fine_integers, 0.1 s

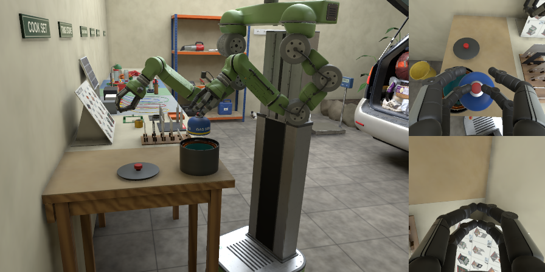R 610 -310 201, 65 -14 -75, 73 -15 67, 0, tips 18 -6 146, 18 7 146, -18 7 146, -18 -6 146. L 390 -12 231, 63 -23 -74, -33 -94 1, 40, tips 18 28 146, 18 -28 146, -18 -16 144, -18 16 144. Base. Camera 1059 1054 516, -53 -79 -30, -84 55 2
61016,-31050,20102,19498,15786,5971,0,1843,-571,14573,1842,730,14582,-1842,733,14559,-1842,-573,14553,39040,-1164,23127,27760,-4717,10745,3957,1842,2801,14623,1842,-2756,14640,-1842,-1643,14439,-1842,1570,14397,0,0,0

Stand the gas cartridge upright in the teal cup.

60997,-31070,20089,19506,15790,5961,0,1843,-375,14486,1842,394,14433,-1842,360,14492,-1842,-194,14472,40672,2049,22672,28222,-3710,10949,3950,1842,2818,14626,1842,-2753,14648,-1842,-32,13735,-1842,106,13803,-11,-1,-2
